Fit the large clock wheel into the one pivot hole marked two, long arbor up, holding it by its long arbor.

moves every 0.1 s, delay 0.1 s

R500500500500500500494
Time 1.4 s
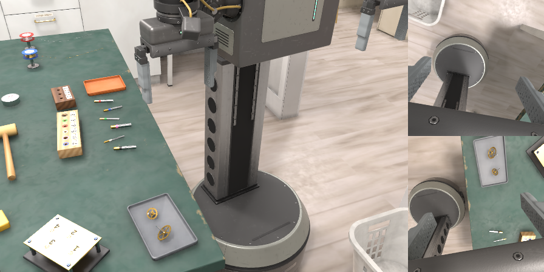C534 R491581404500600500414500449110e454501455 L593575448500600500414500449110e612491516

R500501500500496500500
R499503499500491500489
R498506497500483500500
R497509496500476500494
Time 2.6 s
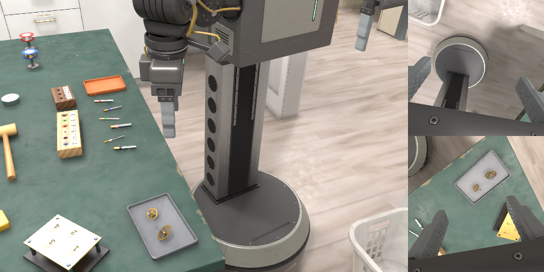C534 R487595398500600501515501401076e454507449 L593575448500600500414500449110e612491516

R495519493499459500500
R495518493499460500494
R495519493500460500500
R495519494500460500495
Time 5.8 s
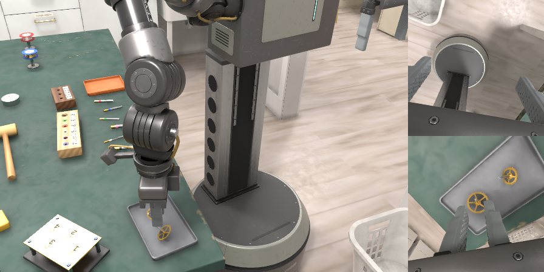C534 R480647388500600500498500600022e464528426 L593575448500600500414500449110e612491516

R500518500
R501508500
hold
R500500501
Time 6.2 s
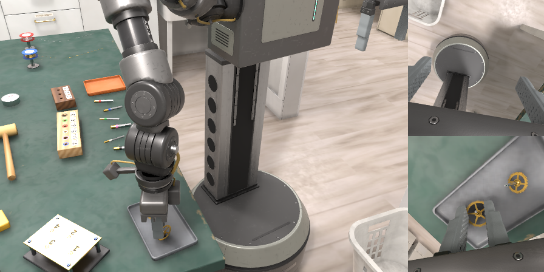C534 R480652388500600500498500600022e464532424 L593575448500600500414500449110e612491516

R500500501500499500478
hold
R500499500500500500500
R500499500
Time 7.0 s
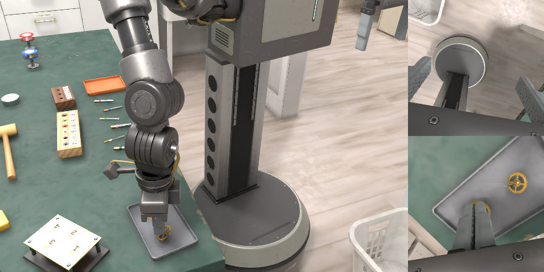C534 R480652388500600500497500600002e464532424 L593575448500600500414500449110e612491516

R500492500
R500485500
R500478501
R500480501
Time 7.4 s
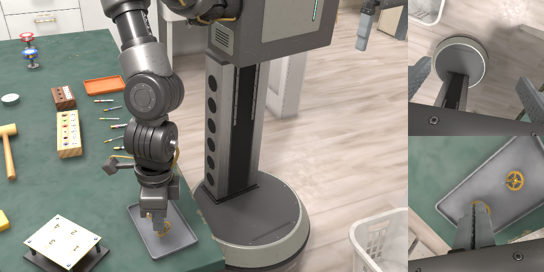C534 R480647388500600500497500600002e463528426 L593575448500600500414500449110e612491516

hold
R500498500
hold
hold
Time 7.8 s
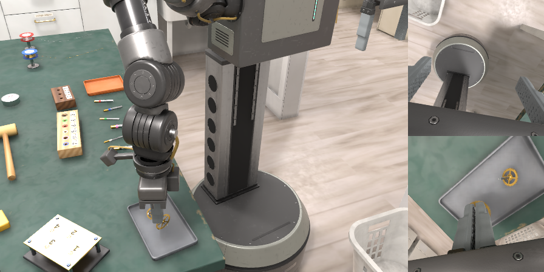C534 R479644388500600500497500600002e463526427 L593575448500600500414500449110e612491516

R499494500500499502500
R496485499499498507500
R486478497498497512500e509487503
R472476494498497515500e502492504
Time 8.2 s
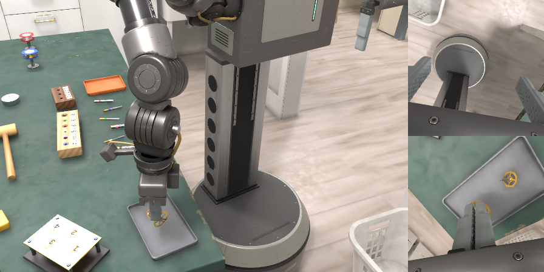C534 R477639388491600499495501600002e466523428 L593575448500600500414500449110e612491516

R458478490499496517500e497497503
R449484489499496517500e496502501
R446490488498496517500e498504498
R445495488498496516500
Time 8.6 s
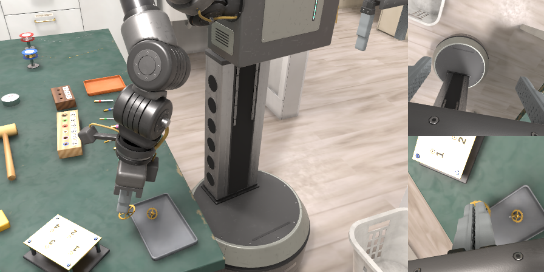C534 R458633383469595495489501599002e464523429 L593575448500600500414500449110e612491516

R447499489498496517500
R451503490498496518500
R464507492498496517500e512516486
R478509495498496515500e509518487
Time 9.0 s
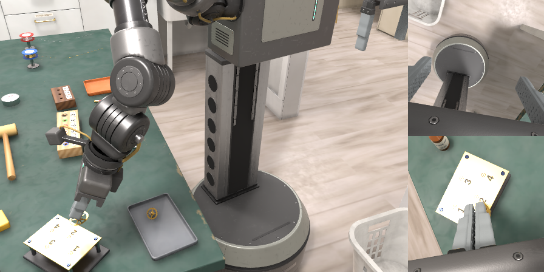C534 R439633379449585491484501599002e468527425 L593575448500600500414500449110e613491516

R490509497499497511500e506516490
R497507500
R499505500
hold
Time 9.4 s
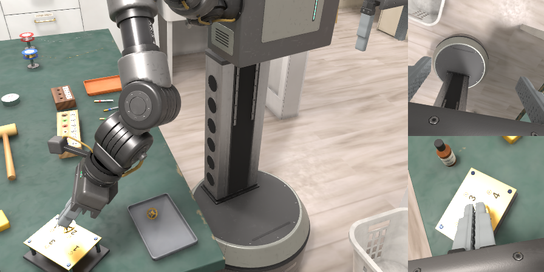C534 R436636378441580489481500598002e469532422 L594575448500600500414500449110e612491516

hold
hold
R502505501
R503510501
R502511501
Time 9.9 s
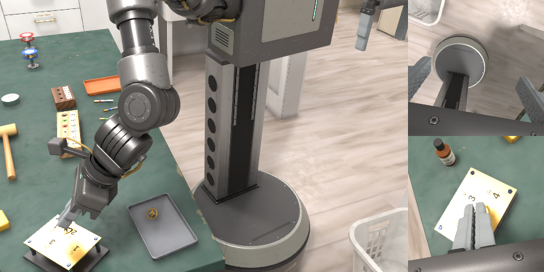C534 R437638378441580489481500598002e470533421 L593575448500600500414500449110e612491516

R500508500
R499503499
R499501498
R498501499
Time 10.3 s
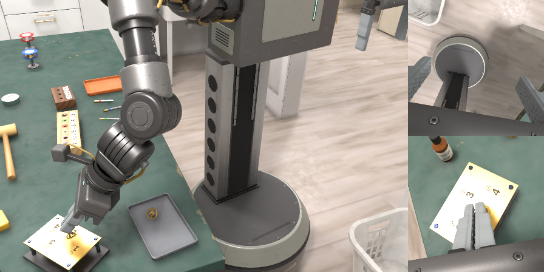C534 R437640378441580489481500598002e470535421 L594575448500600500414500449110e612491516

R497501501
R499501502
R502501502
hold
